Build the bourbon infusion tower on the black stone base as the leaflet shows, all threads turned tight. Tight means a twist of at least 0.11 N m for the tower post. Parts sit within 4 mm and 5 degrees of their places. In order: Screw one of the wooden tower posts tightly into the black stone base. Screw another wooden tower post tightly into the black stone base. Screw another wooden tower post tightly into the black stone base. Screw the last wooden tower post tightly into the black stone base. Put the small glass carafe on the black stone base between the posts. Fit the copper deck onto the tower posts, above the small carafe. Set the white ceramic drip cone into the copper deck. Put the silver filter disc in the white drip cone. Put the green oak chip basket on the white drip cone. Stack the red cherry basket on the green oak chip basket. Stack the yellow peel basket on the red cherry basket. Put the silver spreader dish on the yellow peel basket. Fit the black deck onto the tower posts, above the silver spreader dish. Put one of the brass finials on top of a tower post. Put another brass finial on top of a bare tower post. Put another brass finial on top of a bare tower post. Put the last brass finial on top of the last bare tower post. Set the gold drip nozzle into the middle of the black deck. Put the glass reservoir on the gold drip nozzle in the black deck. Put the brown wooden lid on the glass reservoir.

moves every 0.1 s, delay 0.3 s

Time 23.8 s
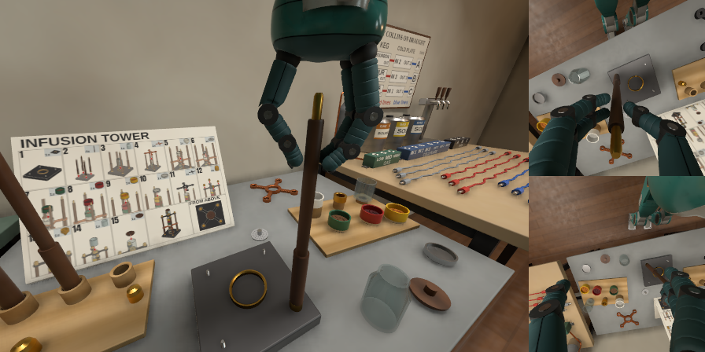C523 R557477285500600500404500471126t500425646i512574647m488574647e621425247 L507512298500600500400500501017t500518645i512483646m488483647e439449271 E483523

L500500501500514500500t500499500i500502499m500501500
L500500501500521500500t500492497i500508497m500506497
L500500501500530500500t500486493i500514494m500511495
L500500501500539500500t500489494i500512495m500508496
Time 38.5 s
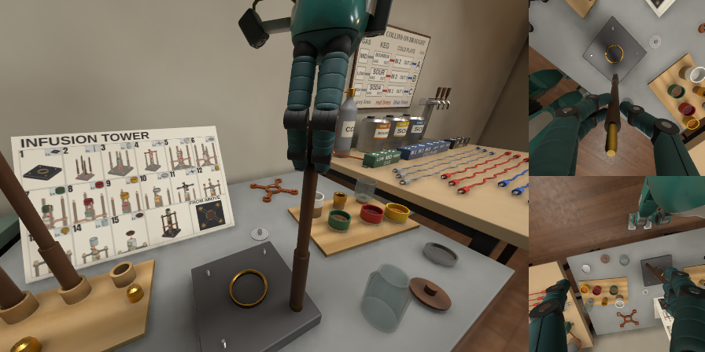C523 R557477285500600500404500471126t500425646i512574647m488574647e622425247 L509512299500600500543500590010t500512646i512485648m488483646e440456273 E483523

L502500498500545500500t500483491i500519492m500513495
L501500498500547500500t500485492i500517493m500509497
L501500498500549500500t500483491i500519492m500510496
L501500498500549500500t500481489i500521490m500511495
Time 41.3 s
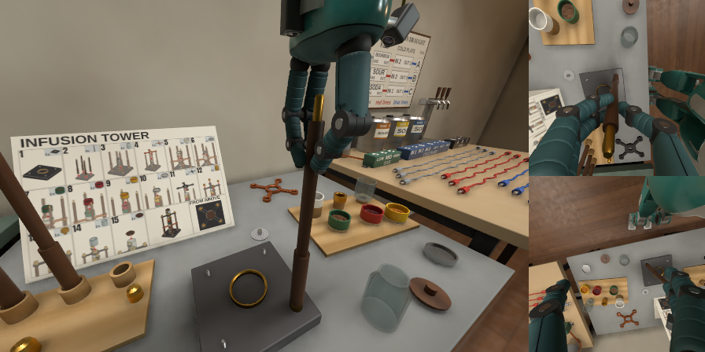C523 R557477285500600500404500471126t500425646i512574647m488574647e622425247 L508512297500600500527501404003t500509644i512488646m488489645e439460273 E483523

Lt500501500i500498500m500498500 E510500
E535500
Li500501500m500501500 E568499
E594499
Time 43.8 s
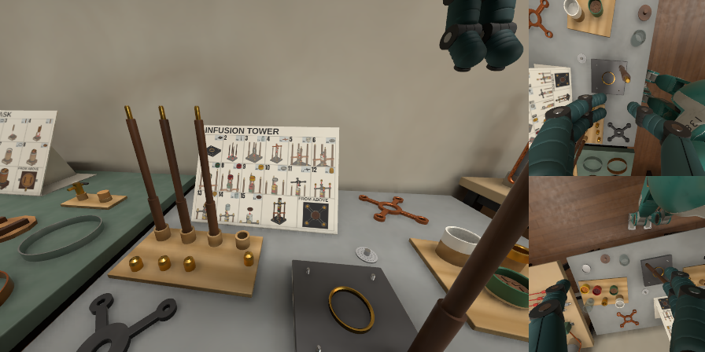C523 R577477243500600500404500526126t500425646i512574647m488574647e611425176 L533489287500600501498501400028t500523645i512478646m488478647e461444298 E515523

L472496522500467501500
L472496522500467500500
L473496521500467500500
L474497521500467500500
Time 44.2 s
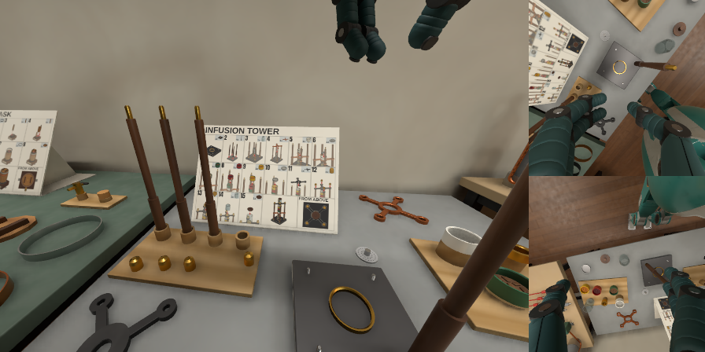C523 R577477243500600500404500527126t500425646i512574647m488574647e611425176 L519486297500600500546500411028t500523645i512478646m488478647e447442301 E515523

L474496521500468500500
L474496521500468500500e477493497
L475497521500467500500
L474497521500467500500
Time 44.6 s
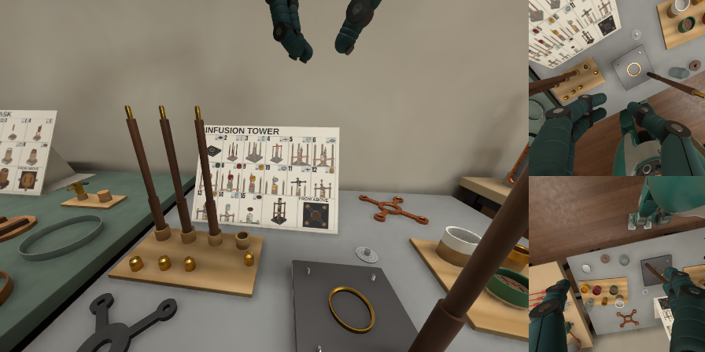C523 R577477243500600500404500527126t500425646i512574647m488574647e612425176 L508484307500600500583500444028t500523645i512478646m488478647e435441302 E515523

L473499521500467500500
L472501521500467501500
L471502521500467501500
L470502521500467500500
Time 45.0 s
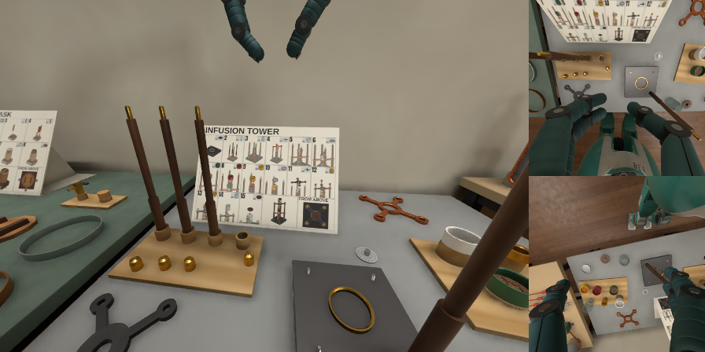C523 R577477243500600500404500527126t500425646i512574647m488574647e611425177 L496483316501600500599499489028t500523645i512478646m488478647e425439300 E515523

L468504523501468500500
L466506524501468500500
L465511524500469500500
L467516523500472500500e481504495
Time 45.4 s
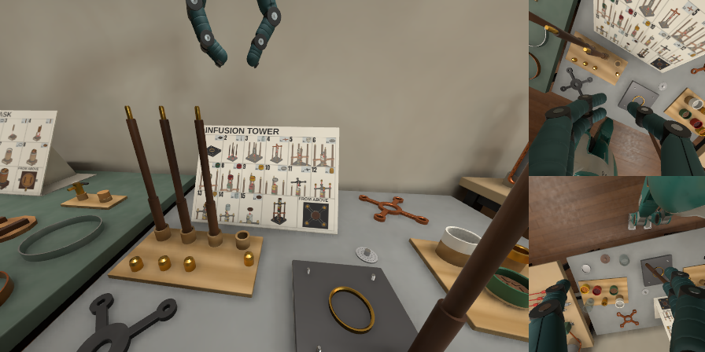C523 R577477243500600500404500527126t500425646i512574647m488574647e611425176 L486483323500600500594500533028t500523645i512478646m488478647e416439299 E515523

L477520516500479501500
L488519508500486501500
L495512503500493500500
hold
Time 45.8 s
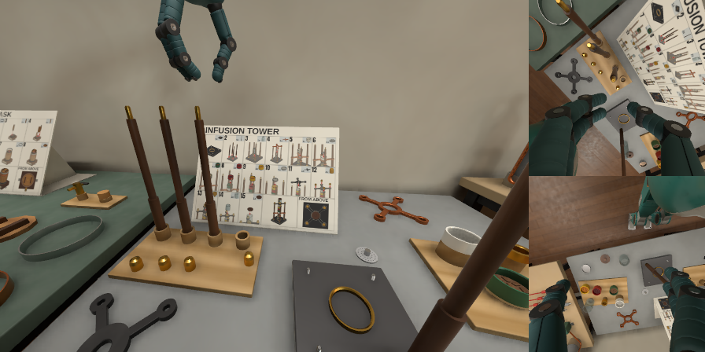C523 R577477243500600500404500527126t500425646i512574647m488574647e611425176 L469488335501600500565500576028t500523645i512478646m488478647e407441297 E515523

hold
L501500500
L501501500
L500508500
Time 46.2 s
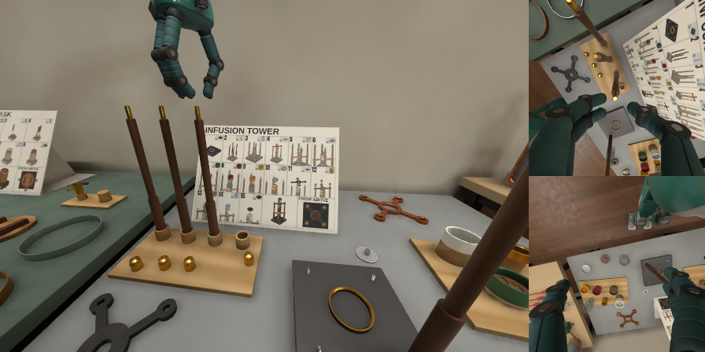C523 R577477243500600500404500527126t500425646i512574647m488574647e611425176 L466493337500600500555500584028t500523645i512478646m488478647e405442296 E515523

L499515500
L499523500
L500528500501500500500
L500532500
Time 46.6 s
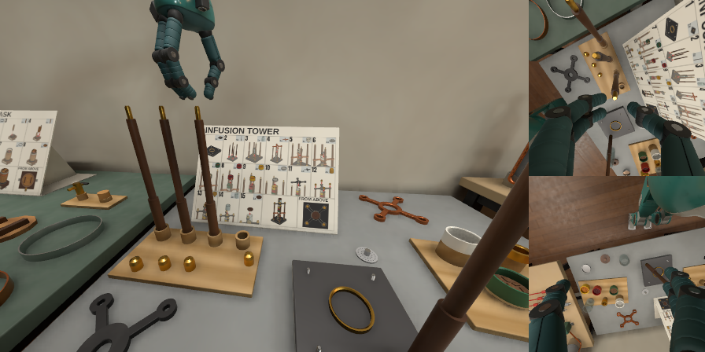C523 R577477243500600500404500527126t500425646i512574647m488574647e611425176 L466495337500600500555500583028t500523645i512478646m488478647e405443297 E515523

L500531500
L500526500
L500519500
L500510500
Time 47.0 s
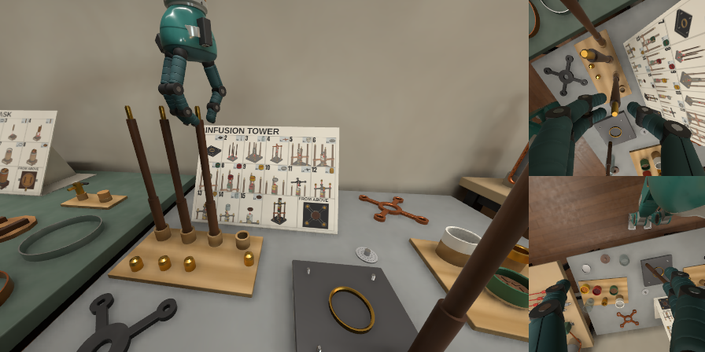C523 R577477243500600500404500527126t500425646i512574647m488574647e611425176 L466506337500600500555500583028t500523645i512478646m488478647e404448298 E515523

hold
hold
hold
Lt500496500i500505500m500505500
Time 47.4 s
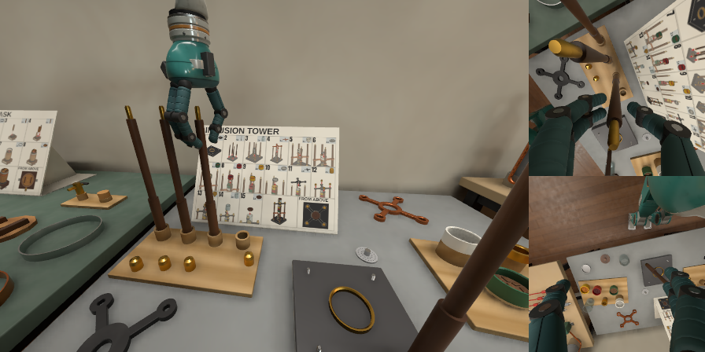C523 R577477243500600500404500527126t500425646i512574647m488574647e611425176 L466515337500600500555500583028t500523645i512478646m488478647e403452299 E515523

L499500500
Lt500496500i500505500m500505500
Lt500496500i500505500m500505500
Lt500496500i500505500m500505500
Lt500496500i500505500m500505500
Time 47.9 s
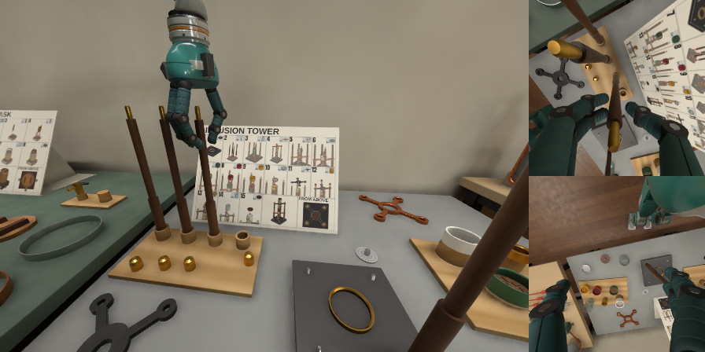C523 R577477243500600500404500527126t500425646i512574647m488574647e611425176 L466515337500600500555500583021t500520645i512482647m488482647e403452299 E515523

Lt500496500i500505500m500505500
Lt500496500i500504500
Lt500497499i500503499m500503499
Lt500492497i500507497m500506497
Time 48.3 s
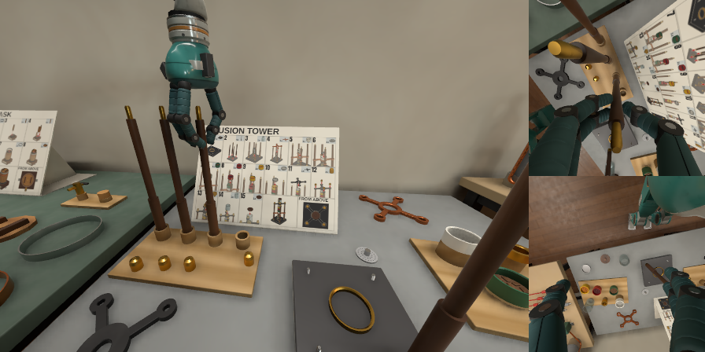C523 R577477243500600500404500527126t500425646i512574647m488574647e611425176 L466515337500600500555500583011t500515645i512487647m488487647e403452298 E515523

Lt500488494i500510495m500508496
Lt500489495
L500499500t500488494i500512495m500506497
Lt500488494i500513494
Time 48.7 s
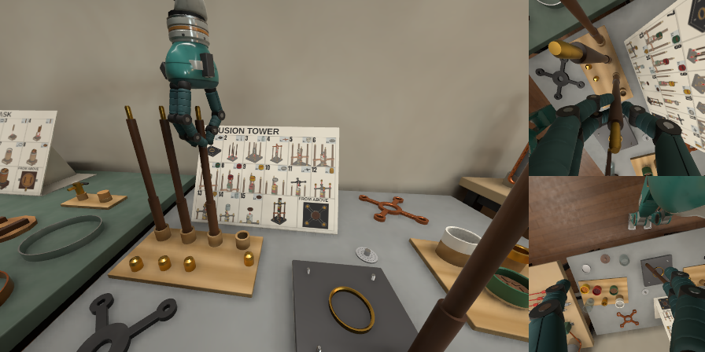C523 R577477243500600500404500527126t500425646i512574647m488574647e611425176 L466515337500600500555500583006t500513645i512488647m488492645e403452298 E515523

Lt500487494i500514494m500505498
L500498500t500487494i500515494m500506498
L500490500i500514494m500505498
L500481500500500501500t500488495m500504499
L504472499499498501500i500513495m500503499
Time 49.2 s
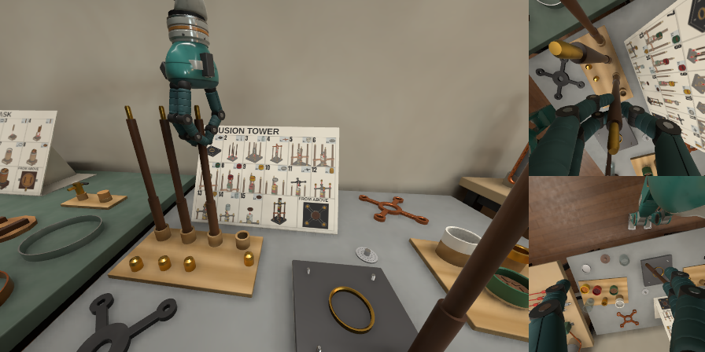C523 R577477243500600500404500527126t500425646i512574647m488574647e611425176 L466515337500600500555500583003t500512644i512488646m488495644e403452298 E515523

L510467497499494500500i500514495e510483500
L524468492499487500500t500486494i500515494m500505498e519482502
L538473487499479501500t500485492i500517492m500506497e530484505
L549476484500473500500t500485492i500518492m500507497
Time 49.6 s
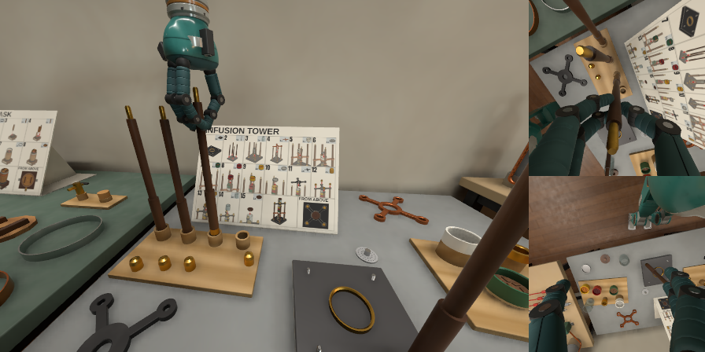C523 R577477243500600500404500527126t500425646i512574647m488574647e611425176 L467506337499600499553501585003t500511644i512488646m488495644e404449298 E515523

L552481483500468500500t500484492i500519491
L552484483499466500500
L549487483499465500500
L548491483500465499500
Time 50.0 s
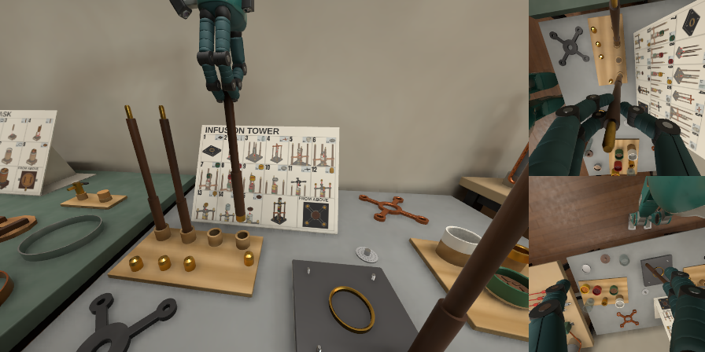C523 R577477243500600500404500527126t500425646i512574647m488574647e611425177 L484494331499600499522502597002t500511644i512488647m488495644e416441300 E515523

L548495483500465499500
L548499483499465499500
L549502483500465499500
L552503483500466499500
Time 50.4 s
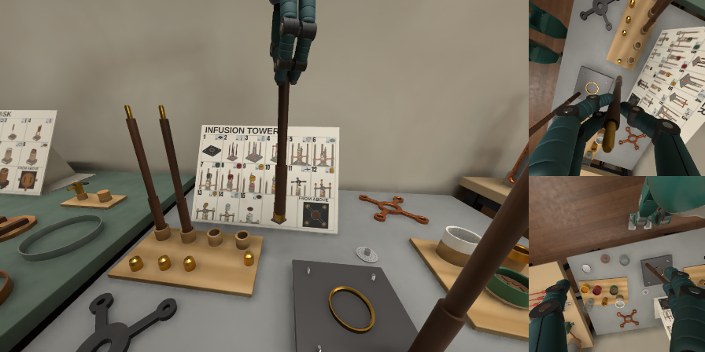C523 R577477243500600500404500527126t500425646i512574647m488574647e612425177 L505489324500600497471503596002t500511644i512488647m488496644e434436300 E515523

L554505482500467499500
L552511483500470499500
L546516485500475499500t500485493m500505498
L531522490500482499500
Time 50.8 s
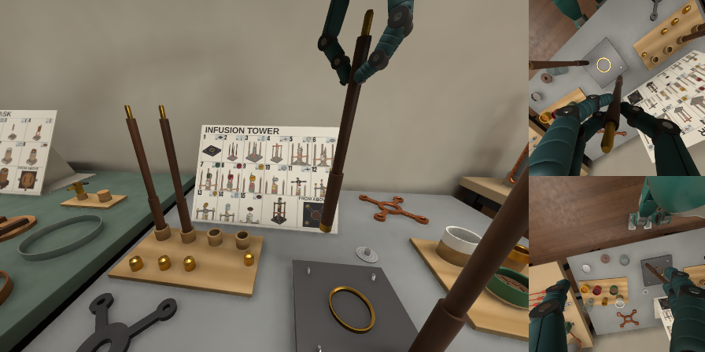C523 R577477243500600500404500527126t500425646i512574647m488574647e612425177 L527490317503600497428504569002t500511644i512488647m488496644e453435297 E515523

L516525495500490499500
L505520498500496499500
L501513499
L499509500
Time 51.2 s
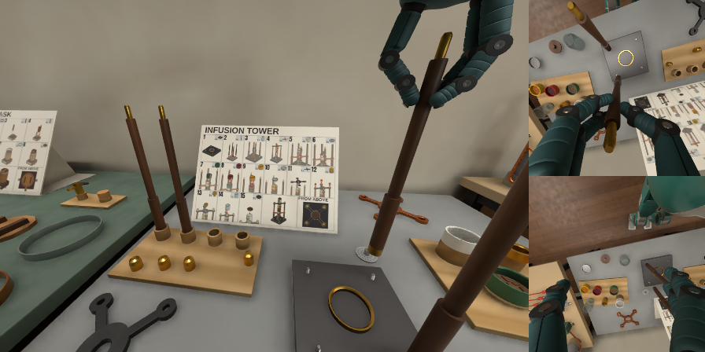C523 R577477243500600500404500527126t500425646i512574647m488574647e611425177 L544498312504600498409504541002t500511644i512488647m488496644e470439292 E515523

L499508500
L500508500
L500507500
L500504500
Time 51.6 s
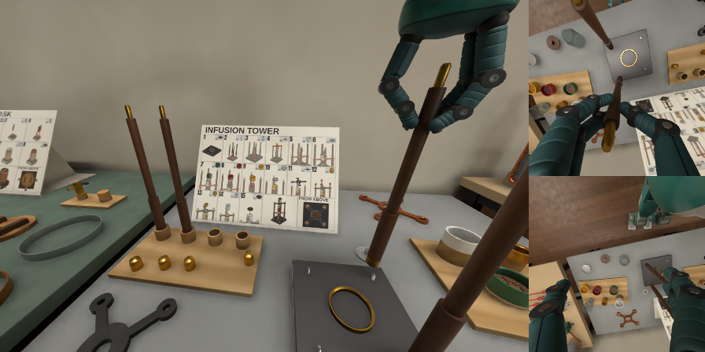C523 R577477243500600500404500527126t500425646i512574647m488574647e612425177 L545504311505600498408505540002t500511644i512488647m488496644e471442293 E515523

L500501500i500520491m500505499
hold
hold
L501500500
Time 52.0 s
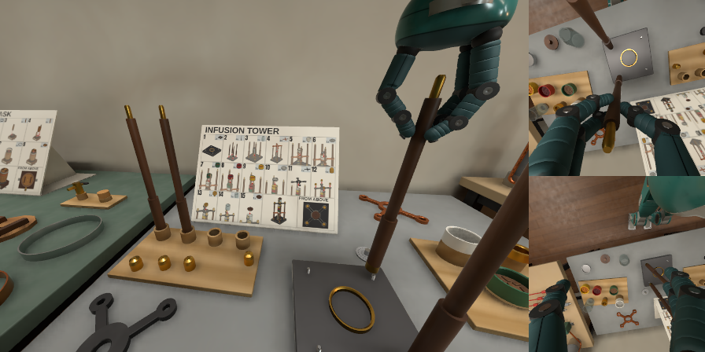C523 R577477243500600500404500527126t500425646i512574647m488574647e612425177 L545506311505600498408505540002t500511644i512488647m488496644e471443293 E515523

L502501500499499500500
L502502500498499500500
L502502500498500500500
hold
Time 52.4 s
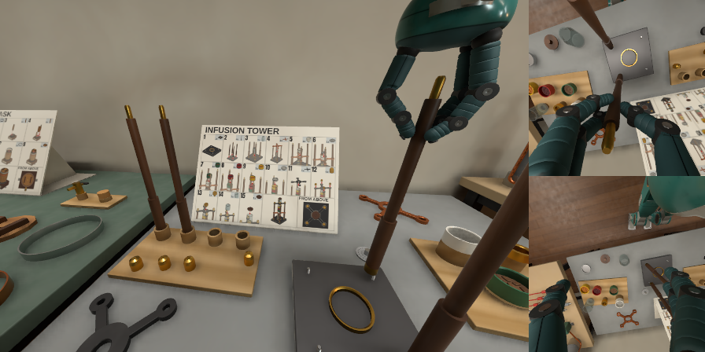C523 R577477243500600500404500527126t500425646i512574647m488574647e612425177 L545506311505600498408505540002t500511644i512488647m488496645e471443293 E515523

L501501500
L500502500
L500502500
hold
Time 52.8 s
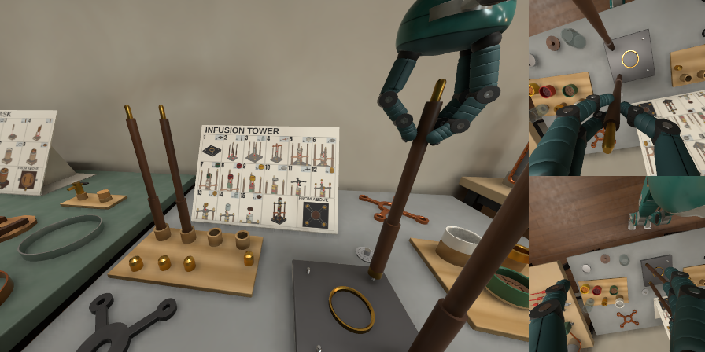C523 R577477243500600500404500527126t500425646i512574647m488574647e612425177 L546507311505600496408506539002t500511644i512488647m488496645e472445293 E515523

hold
hold
L500499500i500521490m500504498
L500498500501500499500
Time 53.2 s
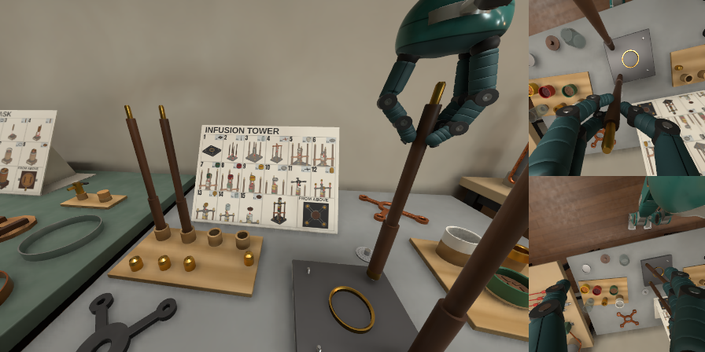C523 R577477243500600500404500527126t500425646i512574647m488574647e612425177 L546508311505600496408506539002t500511644i512488647m488496645e473445293 E515523

L500497499502500499500
L500497499502500499500
L500499500
L500501501
L500502500
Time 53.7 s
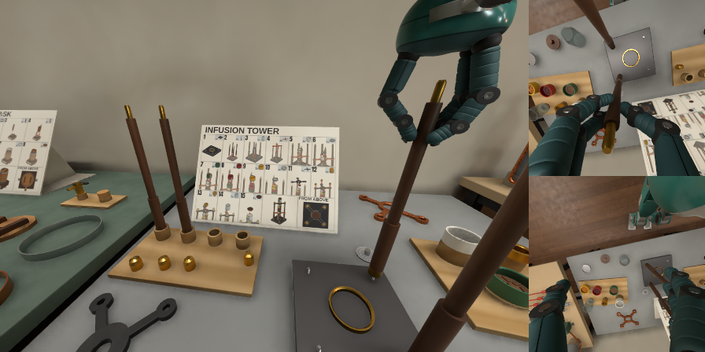C523 R577477243500600500404500527126t500425646i512574647m488574647e612425177 L546507311505600497408506539002t500511644i512488647m488496645e472444293 E515523

hold
hold
L500500500
hold
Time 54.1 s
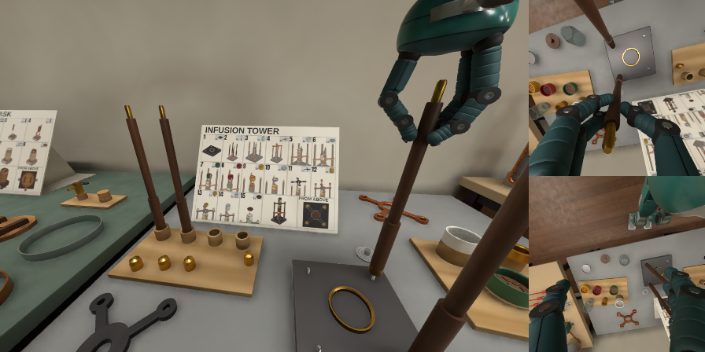C523 R577477243500600500404500527126t500425646i512574647m488574647e612425177 L546507311506600498408506539002t500511644i512488647m488496645e471444293 E515523

hold
L500500500
L500501499
L500502499
